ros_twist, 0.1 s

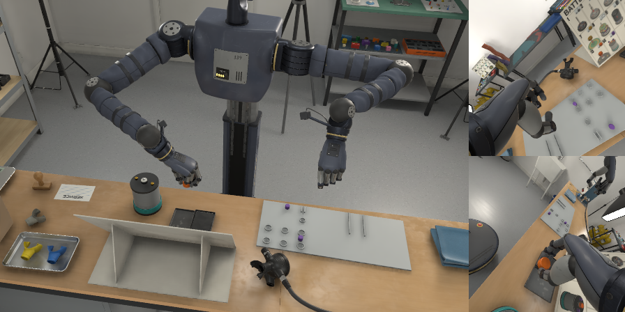R 458 -50 126, 1 0 -100, -18 98 0, 21, tips 15 29 124, 23 65 125, 6 65 125, -10 43 56, -22 42 51. L 441 379 235, 0 0 -100, -100 1 0, 15, tips 17 -26 107, 17 -68 108, 6 -43 74, -10 -41 66, -22 -39 60. Base. Camera 1375 335 1112, -73 -18 -66, -26 96 3

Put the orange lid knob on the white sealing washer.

right_twist: {linear: {x: 0.066, y: -0.223, z: 0.062}, angular: {x: -0.05, y: 0.00, z: 0.31}}
right_gripper: {position: 0.006}
right_thumb: {thumb_x: -0.011, thumb_y: -0.008, thumb_z: 0.000}
right_index: {index_x: 0.007, index_y: -0.011, index_z: -0.008}
right_middle: {middle_x: 0.000, middle_y: 0.000, middle_z: 0.000}
right_ring: {ring_x: 0.000, ring_y: 0.000, ring_z: 0.000}
right_little: {little_x: 0.000, little_y: 0.000, little_z: 0.000}
left_twist: {linear: {x: 0.000, y: 0.000, z: 0.000}, angular: {x: 0.00, y: 0.00, z: 0.00}}
left_gripper: {position: 0.015}
left_thumb: {thumb_x: 0.000, thumb_y: 0.000, thumb_z: 0.000}
left_index: {index_x: 0.000, index_y: 0.000, index_z: 0.000}
left_middle: {middle_x: 0.000, middle_y: 0.000, middle_z: 0.000}
left_ring: {ring_x: 0.000, ring_y: 0.000, ring_z: 0.000}
left_little: {little_x: 0.000, little_y: 0.000, little_z: 0.000}
cmd_vel: {linear: {x: 0.000, y: 0.000}, angular: {z: 0.00}}
